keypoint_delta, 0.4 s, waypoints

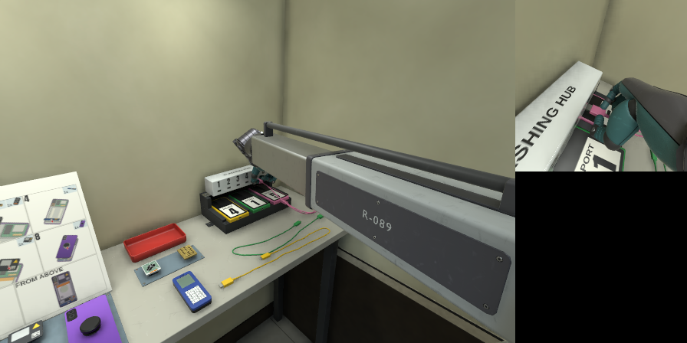R 6 400 914, -25 95 21, 78 7 62, 0, tips 18 34 104, 19 61 105, 7 33 76, -8 30 69, -17 30 61. Base. Camera 1253, 0 36 93, 100 1 0

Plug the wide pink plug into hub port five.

R498500502500500500500500500t500503498i501495498m500500499r500500498l501500500 B500500500
